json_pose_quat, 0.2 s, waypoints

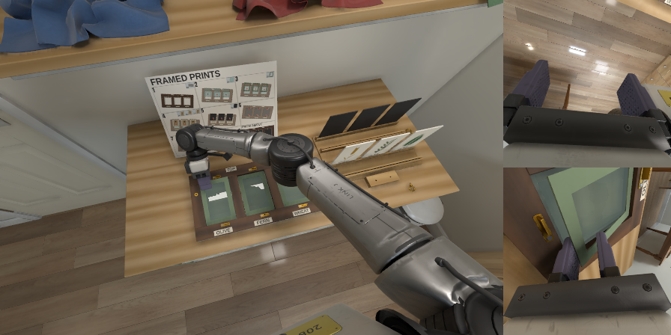R 486 54 868, -64 7 -76, -76 8 65, 26. L 220 380 1282, 0 0 -100, 0 -100 0, 94. Base. Head -20 66. Camera 216 -20 1521, 38 -14 -91, -34 -94 0
{"right": {"position": [0.486, 0.054, 0.868], "rotation": [0.230, 0.626, -0.700, -0.257], "gripper": 0.026}, "left": {"position": [0.220, 0.380, 1.282], "rotation": [0.000, -1.000, 0.000, 0.000], "gripper": 0.094}, "base": [0.000, 0.000, 0.000], "head": [-0.348, 1.151]}

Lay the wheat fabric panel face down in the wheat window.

{"right": {"position": [0.495, 0.053, 0.871], "rotation": [0.229, 0.626, -0.700, -0.256]}}
